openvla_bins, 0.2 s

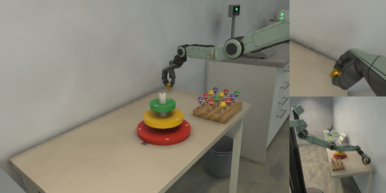R 163 -84 1591, 6 94 35, -57 -25 78, 25, tips 19 33 148, 31 78 150, 8 77 149, -13 49 71. Camera 547, -6 -94 -35

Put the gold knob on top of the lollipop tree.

127 111 122 128 128 128 24 128 128 128 128 128 128 128 128 128 128 129 127
